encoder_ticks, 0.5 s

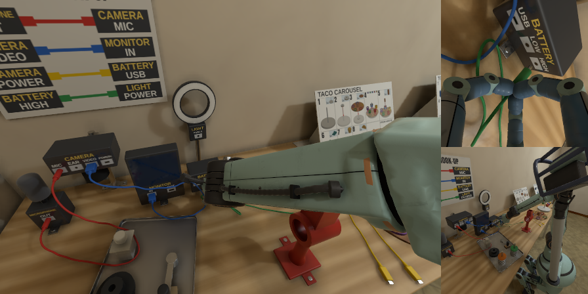R joints -19 -10 126 -62 26 129, 487 63 59, 64 -14 -75, 33 -84 44, 1, tips 0 -9 134, 5 3 131, -8 6 134. Torso joints 25. Base. Camera 106 182 486, 78 -26 -56, -32 -95 0
1832,1936,3476,1338,2349,3518,1,0,-9,134,5,3,131,-8,6,134,25,0,0,2048

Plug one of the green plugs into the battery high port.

1829,1945,3478,1300,2352,3555,0,0,-2,128,0,-1,127,1,0,127,25,0,0,2048
